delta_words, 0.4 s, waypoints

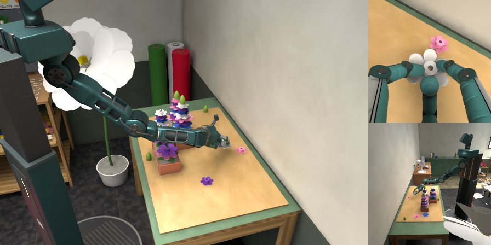R 175 897 1175, 62 69 36, 34 18 -92, 24, tips 0 -18 144, 18 10 157, 19 -11 99. Base. Camera 1731, -1 55 84, 100 1 0

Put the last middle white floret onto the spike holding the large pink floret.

R up 34 close 15t500501498i495498498m500500500 B500500500
